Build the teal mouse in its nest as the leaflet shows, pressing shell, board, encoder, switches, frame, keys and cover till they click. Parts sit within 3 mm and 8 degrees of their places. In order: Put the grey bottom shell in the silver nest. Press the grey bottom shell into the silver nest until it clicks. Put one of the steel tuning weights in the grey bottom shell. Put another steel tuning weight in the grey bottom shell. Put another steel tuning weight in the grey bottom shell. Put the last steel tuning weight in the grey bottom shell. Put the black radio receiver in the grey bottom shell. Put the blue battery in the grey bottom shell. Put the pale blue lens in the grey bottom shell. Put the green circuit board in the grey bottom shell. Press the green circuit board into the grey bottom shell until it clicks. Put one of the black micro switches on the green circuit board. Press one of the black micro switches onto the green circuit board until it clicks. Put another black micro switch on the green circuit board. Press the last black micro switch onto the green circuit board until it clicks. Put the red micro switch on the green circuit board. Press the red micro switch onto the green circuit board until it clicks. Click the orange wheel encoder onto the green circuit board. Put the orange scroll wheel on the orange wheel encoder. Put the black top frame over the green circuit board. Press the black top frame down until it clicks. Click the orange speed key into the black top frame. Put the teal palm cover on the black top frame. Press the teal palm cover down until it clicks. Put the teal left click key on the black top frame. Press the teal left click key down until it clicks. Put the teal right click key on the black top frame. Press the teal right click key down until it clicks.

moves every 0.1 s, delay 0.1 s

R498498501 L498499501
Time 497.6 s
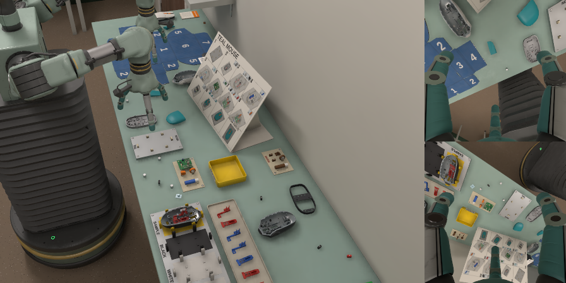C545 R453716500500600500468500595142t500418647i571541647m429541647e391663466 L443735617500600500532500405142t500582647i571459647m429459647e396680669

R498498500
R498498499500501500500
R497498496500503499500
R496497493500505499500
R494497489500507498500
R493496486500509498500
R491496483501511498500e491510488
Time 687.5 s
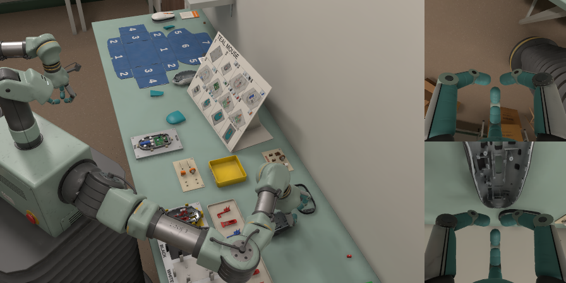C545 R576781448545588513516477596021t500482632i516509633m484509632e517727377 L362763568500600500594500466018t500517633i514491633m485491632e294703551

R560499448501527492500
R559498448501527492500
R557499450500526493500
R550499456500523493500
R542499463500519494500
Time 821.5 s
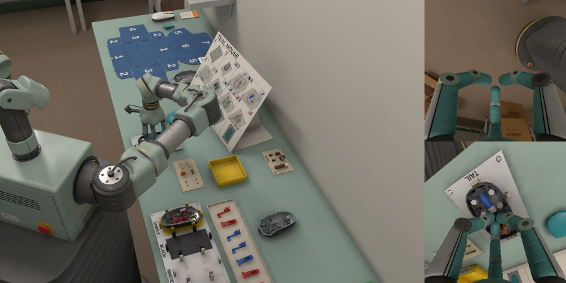C545 R450785543500600500566500575004t500491646i508505646m491505646e498709493 L327763544501600500593499462014t500515632i513492632m487493633e267703508

hold
R501510499
R501506499t500498500i502501500m501499500
R501502498i503501500
R501498498t500497501i504502501m501498501
R500497498i505503501
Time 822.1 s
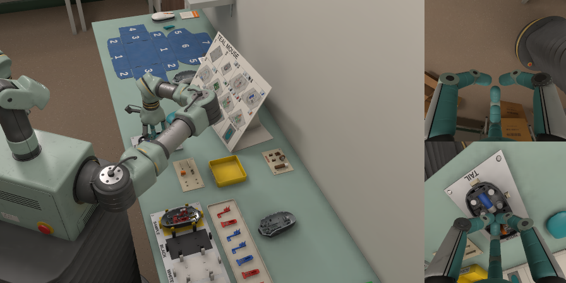C545 R450785543500600500566500575004t500490646i509505646m492504646e498708493 L327764545500600500593499462014t500515632i513492632m487493633e267703508

R500497498t500498502m500500502
Rt500500501i499500500
Rt500502500i497499500m499502500
Rt500502499m499502498
Ri498499500m499501498
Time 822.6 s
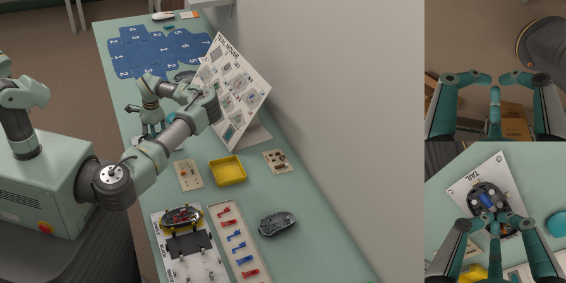C545 R450784543500600500566500575005t500490647i510506647m492505647e498708493 L327764545501600500593499462014t500515632i513492632m487493633e266703508

R501497499t500482497i506503486m492504486
R501493498t500480491
R501489497500502500500t500482486
R502485496500505500500
R504486492500513500500t500501494m498501499
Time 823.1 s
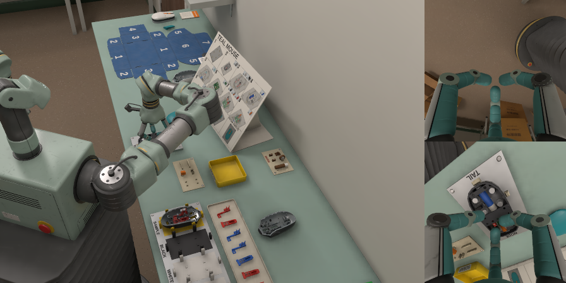C545 R450782542500600500567500574026t500471636i514508633m485509633e498707493 L327764545500600500593499462014t500515632i513492632m487493633e266703508

R508490486500524500500
R512495479500536500500t500505499
R515498472500548500500t500506500
R518499468500557500500t500506500
R519499465500562500500t500502500i500500499m501499499
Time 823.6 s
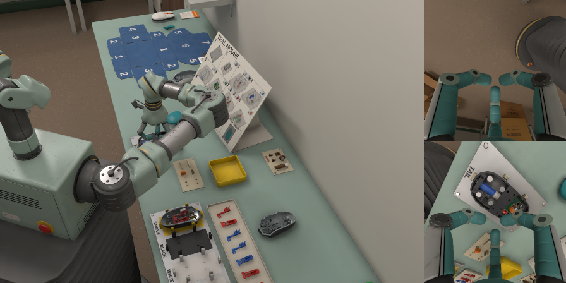C545 R454779535500600500592500539024t500476633i516509633m484509633e503706488 L327764545500600500593499462014t500515632i513492632m487493633e267703508

R519499464500564500500t500504498i496498497m505497497
R519499463500565500500t500504500i501500500m499500500
R520499464500565500500t500503499i497499499m503499499e526517471
R520499464500566500500t500501501i502501501m498501501e523520470
R520499464500566500500e522519469
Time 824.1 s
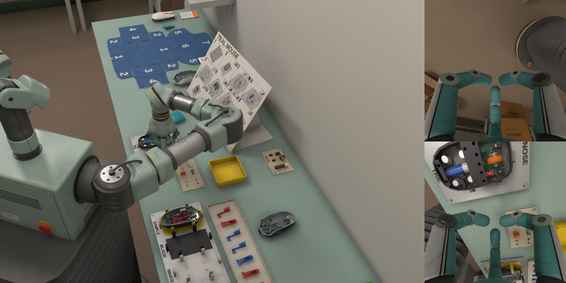C545 R462779521500600500588500452018t500481632i514508632m486508631e514711477 L327764545501600500593499462014t500515632i513492632m487493633e267703508

R520499464500566500500m498501501
R519499464500564500500
R518499466500561500500
R516499470500554500500
R513499476500544500500
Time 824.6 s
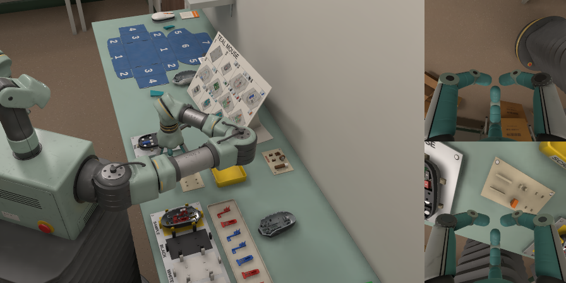C545 R470779506500600500509500400021t500481633i516509632m484509632e524719461 L327764544500600500593499462014t500515632i513492632m487493633e267703508

R509500482499531500500
R506500489499519500500
R503502494499510500500
R501504497
R500505498
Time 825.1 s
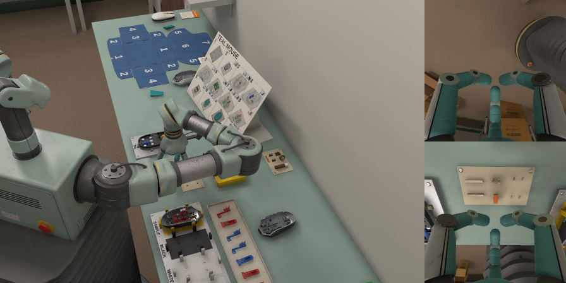C545 R473780501500600500480500402021t500481633i516509632m484509632e526721456 L327764545500600500593500462014t500515632i513492632m487493633e267703508

R500504499
hold
R500500499
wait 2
R502500500
R505502501501499499500
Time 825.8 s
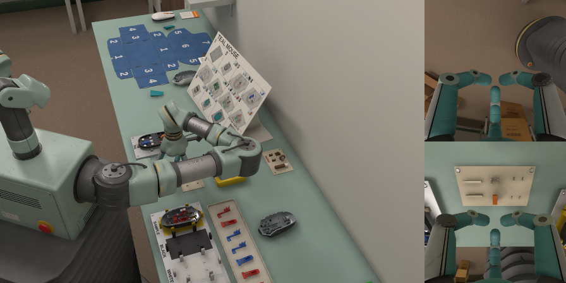C545 R473781501500600499479499402021t500481633i516509632m484509632e526722456 L327764545500600500593500462014t500515632i513492632m487493633e267703508

R508507502
R510511502
R508517501
R505520500
R502521499
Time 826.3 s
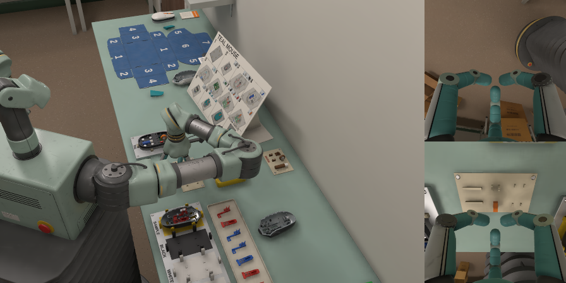C545 R475785502501600500480500402021t500481633i516509632m484509632e527723454 L327764545500600500593500462014t500515632i513492632m487493633e267703508

R501518499501500500500
R500514499
R500509499
hold
hold
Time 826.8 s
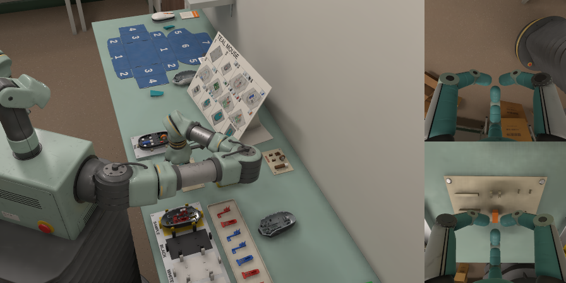C545 R476792502501600501480501402021t500481633i516509632m484509632e526727454 L327764545500600500593500462014t500515632i513492632m487493633e267703508

hold
hold
Rt500506500i496498500m504498500
hold
Rt500505500i496498500m504498500
Rt500500499i499500499m501499499
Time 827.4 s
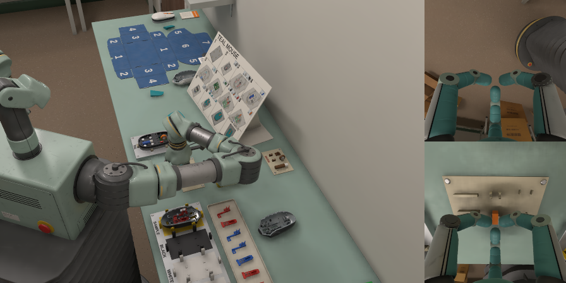C545 R476793502501600501480501402013t500486633i513507632m487507632e526728454 L327764545500600500593500462014t500515632i513492632m487493633e267703508

Rt500502498i497498498m503498498
Ri497498498
R500497499
R500494499
R500488500
